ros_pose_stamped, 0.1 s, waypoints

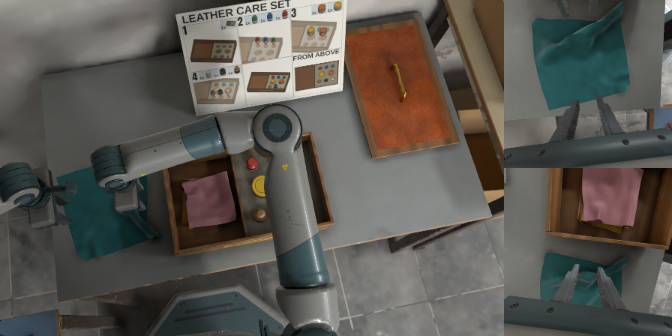R 480 97 68, 0 0 -100, -100 0 0, 40. L 473 282 70, 0 0 -100, -100 -9 0, 39. Base. Camera 145 -124 1264, 29 -6 -95, -17 -99 1
right_pose: {position: {x: 0.4795, y: 0.0969, z: 0.0678}, orientation: {x: 0.707, y: -0.707, z: 0.000, w: 0.002}}
right_gripper: {position: 0.0397}
left_pose: {position: {x: 0.4732, y: 0.2824, z: 0.0700}, orientation: {x: 0.737, y: -0.676, z: 0.000, w: 0.001}}
left_gripper: {position: 0.0392}
base: {forward: 0.0000, left: 0.0000, turn_left: 0.000}

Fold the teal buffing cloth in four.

right_pose: {position: {x: 0.4802, y: 0.0935, z: 0.0397}, orientation: {x: 0.707, y: -0.707, z: 0.000, w: 0.002}}
left_pose: {position: {x: 0.4730, y: 0.2802, z: 0.0451}, orientation: {x: 0.759, y: -0.651, z: 0.000, w: 0.001}}
base: {forward: -0.0003, left: -0.0004, turn_left: 0.000}
